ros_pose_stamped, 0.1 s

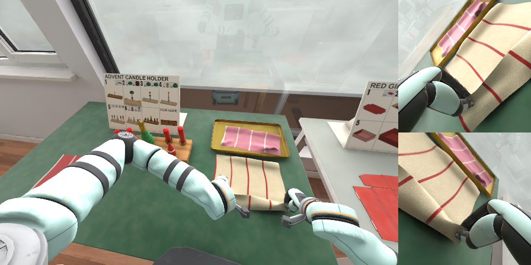R 385 -204 39, -5 0 -100, 100 4 -5, 0, tips 13 37 102, 14 48 105, 3 47 104. L 375 20 39, -6 0 -100, -100 -4 6, 0, tips 11 -36 102, 14 -48 105, 4 -47 104. Base. Head 15 38. Camera 154 21 587, 66 21 -72, 26 -97 -4
right_pose: {position: {x: 0.3854, y: -0.2039, z: 0.0386}, orientation: {x: -0.691, y: -0.722, z: 0.018, w: 0.016}}
right_gripper: {position: 0.0000}
right_thumb: {thumb_x: 0.0127, thumb_y: 0.0370, thumb_z: 0.1022}
right_index: {index_x: 0.0138, index_y: 0.0481, index_z: 0.1046}
right_middle: {middle_x: 0.0031, middle_y: 0.0472, middle_z: 0.1044}
left_pose: {position: {x: 0.3749, y: 0.0195, z: 0.0394}, orientation: {x: 0.720, y: -0.693, z: -0.020, w: 0.019}}
left_gripper: {position: 0.0000}
left_thumb: {thumb_x: 0.0114, thumb_y: -0.0365, thumb_z: 0.1025}
left_index: {index_x: 0.0138, index_y: -0.0480, index_z: 0.1052}
left_middle: {middle_x: 0.0040, middle_y: -0.0466, middle_z: 0.1040}
base: {forward: 0.0000, left: 0.0000, turn_left: 0.000}
head: {pan: 0.263, tilt: 0.662}

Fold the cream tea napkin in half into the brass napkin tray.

right_pose: {position: {x: 0.3853, y: -0.2038, z: 0.0386}, orientation: {x: -0.691, y: -0.722, z: 0.018, w: 0.016}}
right_thumb: {thumb_x: 0.0154, thumb_y: 0.0567, thumb_z: 0.0921}
right_index: {index_x: 0.0164, index_y: 0.0322, index_z: 0.0979}
right_middle: {middle_x: 0.0043, middle_y: 0.0418, middle_z: 0.1011}
left_pose: {position: {x: 0.3758, y: 0.0189, z: 0.0390}, orientation: {x: 0.720, y: -0.693, z: -0.020, w: 0.019}}
left_thumb: {thumb_x: 0.0157, thumb_y: -0.0569, thumb_z: 0.0918}
left_index: {index_x: 0.0167, index_y: -0.0302, index_z: 0.0974}
left_middle: {middle_x: 0.0042, middle_y: -0.0404, middle_z: 0.1007}
head: {pan: 0.265, tilt: 0.662}
